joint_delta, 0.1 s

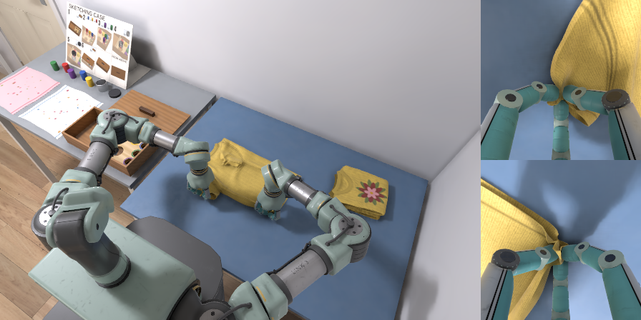R joints 90 31 -104 101 -120 91 43, 492 -138 13, 0 0 -100, -100 -1 0, 3, tips 0 -11 143, 8 4 142, -8 4 143. L joints 84 31 -95 113 -130 102 51, 436 108 20, 0 0 -100, 100 0 0, 3, tips 0 10 143, 9 -4 142, -8 -4 142. Torso joints 302. Base. Camera -24 -304 1016, 53 30 -79, 50 -86 1

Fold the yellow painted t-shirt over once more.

R505501502499505504495507t500517490i477488483m522488484 L518500507496516512488506t500483490i477512483m522512483 B500500500
